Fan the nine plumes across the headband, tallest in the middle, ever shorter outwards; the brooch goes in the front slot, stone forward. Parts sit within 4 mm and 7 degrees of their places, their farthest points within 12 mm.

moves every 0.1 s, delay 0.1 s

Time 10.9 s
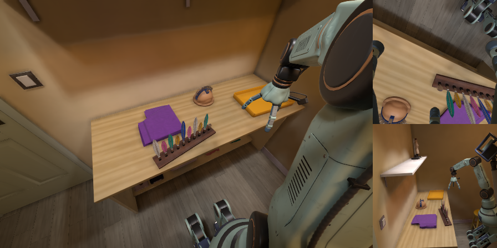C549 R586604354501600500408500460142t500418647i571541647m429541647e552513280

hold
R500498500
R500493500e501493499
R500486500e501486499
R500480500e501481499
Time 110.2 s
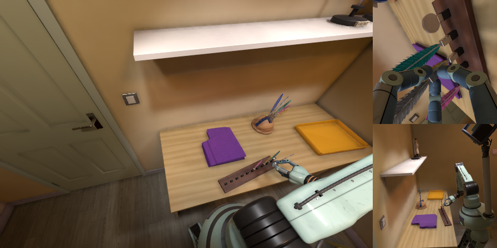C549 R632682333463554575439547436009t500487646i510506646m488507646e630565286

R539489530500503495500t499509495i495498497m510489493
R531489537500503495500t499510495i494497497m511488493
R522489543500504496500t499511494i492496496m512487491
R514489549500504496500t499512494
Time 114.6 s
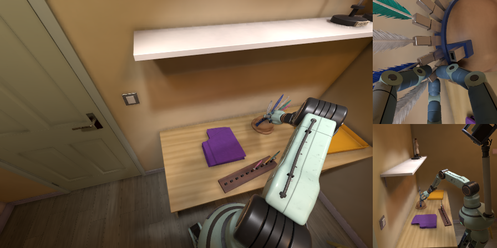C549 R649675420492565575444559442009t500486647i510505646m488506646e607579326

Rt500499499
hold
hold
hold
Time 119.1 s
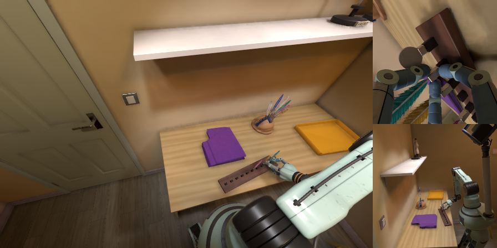C549 R631697342467556576432542439013t500485645i512507645m487508645e631577295

Rt500505498i494497497m506496497
R500499500m505497498
Ri495497497
Rm505496498
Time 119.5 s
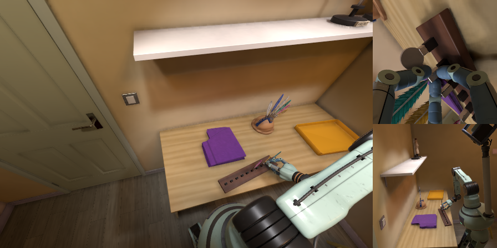C549 R631696342467556576432542439010t500486645i510506645m489507644e631577295

hold
hold
hold
R500499500498500499500
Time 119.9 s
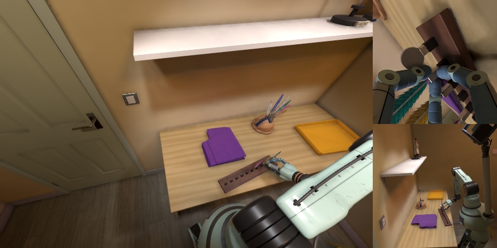C549 R631696342467556576432542439010t500486645i510506645m489507645e631577295

R500498500496500498500
R500497500496500498500
R501495499498499499500
R501494498502498501500
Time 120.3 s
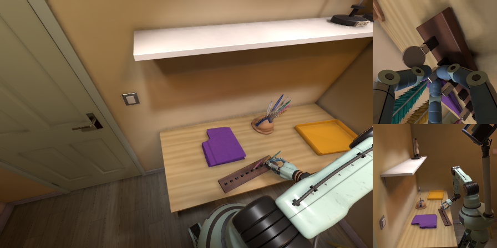C549 R631696342468560573433541437010t500486645i510506645m489507645e630574295

R502494497506497503500
R502494497507497504500
R502492496506498503500
R504487492504499502500
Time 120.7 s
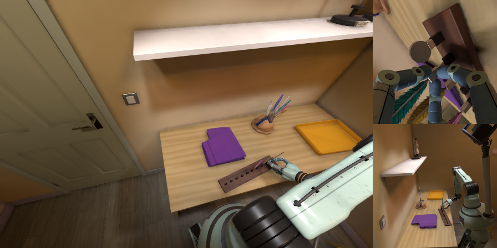C549 R631693341463553576434542438010t500486645i510506645m489507645e631576293

R505483488502499501500
R506483487
R504488490
R502494495
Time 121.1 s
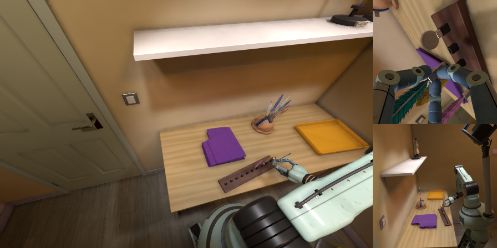C549 R633686336462551577434543439010t500486645i510506645m489507645e632572288

R501498498
Rm505495497
hold
hold
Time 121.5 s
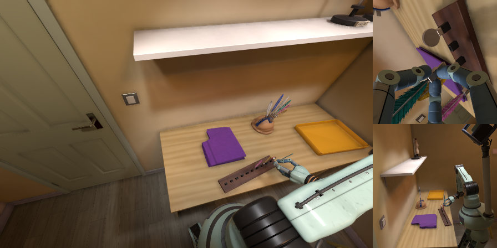C549 R633685335461551577434543438010t500486645i510506645m489507645e632571287

R501498507501500499500
R503495516501501497500
R505490529501502495500
R506486539502503493500
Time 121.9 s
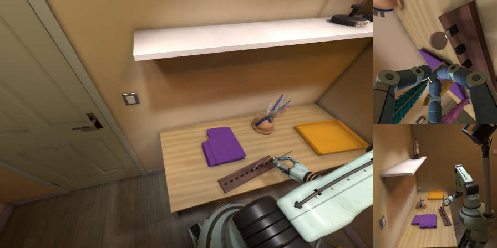C549 R634684340463551578435546439010t500486645i510506645m489507645e631570289

R507485547503504491500
R507486550504505489500
R506487552504505488500t500506497i494496496m507494495
R504488553503505488500t500507497i492495496m508493495
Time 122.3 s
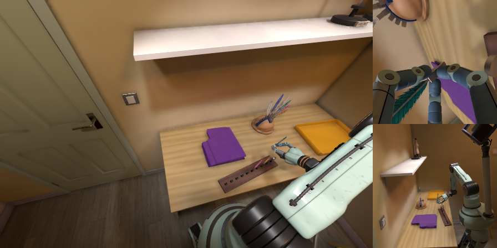C549 R638677360475552582439557445010t500486645i510506645m489507645e624565299

R504489553503505489500i492494495
R504490553504505489500i492495495m508493495
R504490553504506488500
R504490552504506488500
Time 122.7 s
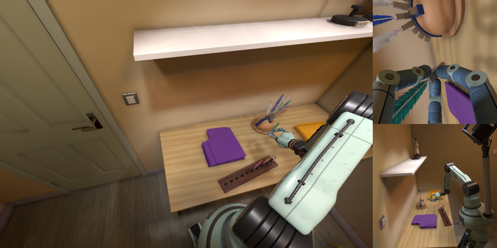C549 R640672384489550586446570452009t500486645i510505645m489507644e614563311

R503491550504506488500
R502493548503505489500
R499500545
R497506542
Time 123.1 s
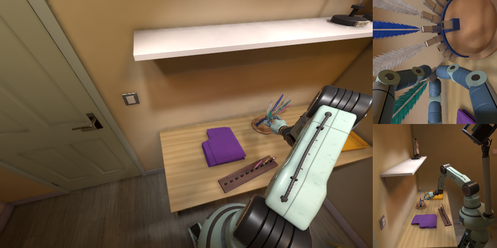C549 R641669405503547588455579459009t500486645i510505645m489507644e606565321

R498510530
R501511518
R502507507
Rt500504498i496497497m503495497
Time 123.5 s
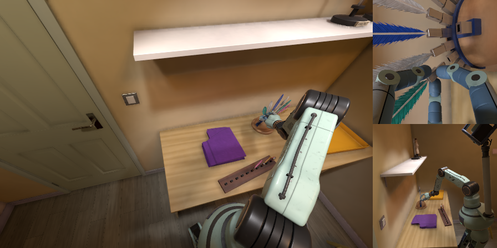C549 R641672417503547588455580459009t500486645i510505645m489507644e603572326

Rm503494498
hold
hold
R500501500499501499500
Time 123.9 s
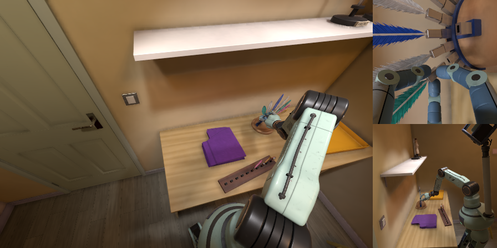C549 R641672417503547588455580460010t500485645i510505644m488506645e603573327

R500502500497502499500
R500503501497502500500
R501504501498501500500
R502504501
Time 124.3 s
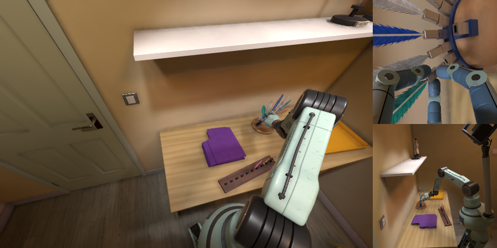C549 R641673417506549587454579458010t500485645i510505644m488506645e602572327

R501503501499500500500
R501502501498500500500
R501503501498500499500t500505498i497498499m505496497
R502504501498500499500
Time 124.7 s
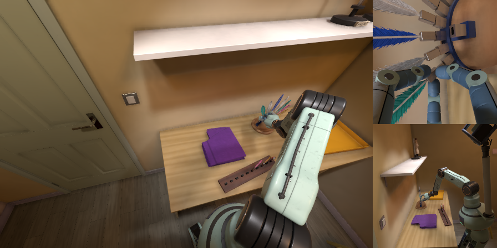C549 R642675418506551586455578457010t500485645i510504644m488505645e602573327

R503505501497500499500t500507497i497498499m507496496
R503506502t500508496i498499499m509495495
R500500500500500500500t500509496i498499499m510494494
Ri500501500m510493494
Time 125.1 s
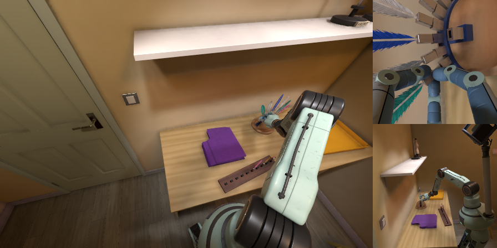C549 R642676418506553584456577454006t500486645i506502642m488506644e602573328

Ri499500500m508491494
hold
hold
hold
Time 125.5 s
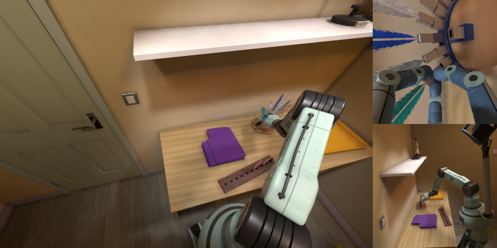C549 R642675418506553585456577455006t500487645i506503643m489507644e602573327

R498496500499500500500t499505497i504503502m504492496
R496494499i505503502
R497495499
R499498500i496499498m505493497
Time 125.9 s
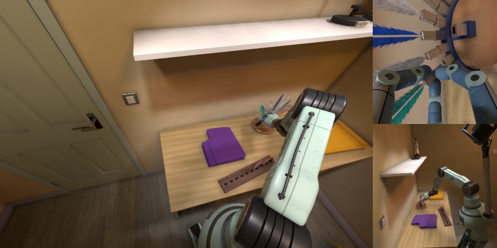C549 R641674417506554584456577454009t500486645i510505644m489506644e601571327

Rt500503499i498500499m502497499
hold
hold
R501501500502500502500
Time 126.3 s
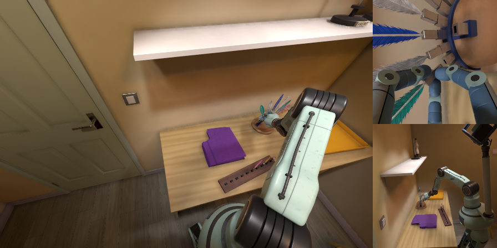C549 R641674417506554584456577454008t500486645i508505643m489507645e601571327

R501501499504499503500
R502502499506499504500
R503503500506499505500
R502504500504499504500
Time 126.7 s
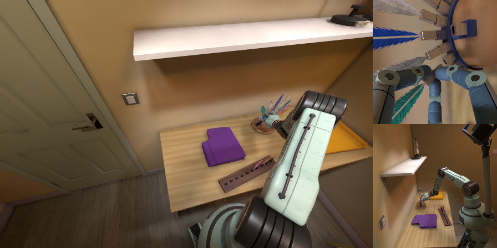C549 R641674417503548587452578459009t500486645i508505643m489507645e603573327

R502503500
R502503500
R502503501
R501503501499500500500
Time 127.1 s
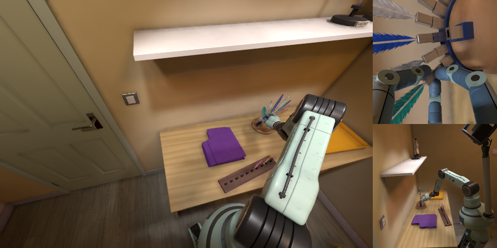C549 R642675417501546589451577460009t500486645i508505643m489507645e605576327

R501502501498500499500
R502503501497500499500
R502504501497500499500
R502505501498499499500
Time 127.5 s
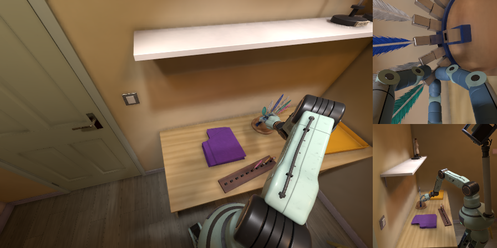C549 R643677418502549587451577458009t500486645i508505643m488507645e605577327

R503505501498499499500
R503505501498500500500
R503505501t500504499i499499500m504495498
R502504501t500505498i498498499m505494497
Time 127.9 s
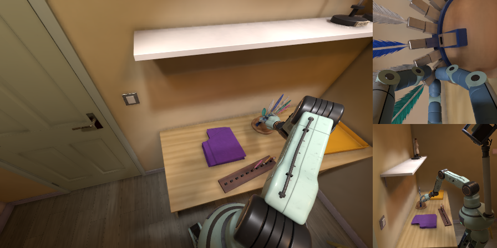C549 R644678418501551586452576455008t500486645i508505643m488507645e605578327

R500500500t500506498i497498498m506493496
R500500500t500506497i496498498m508493495
hold
Ri499499500
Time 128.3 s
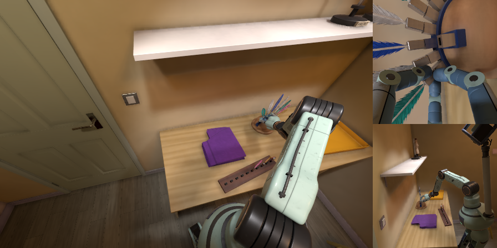C549 R644679418501551586452576455006t500487645i506503642m489507645e605578327

Rm507492495
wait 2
R501500501499501500500t500508496i497498498m509491494
R501501501497502499500i496498497
R502502501496502499500
R502503501496502499500
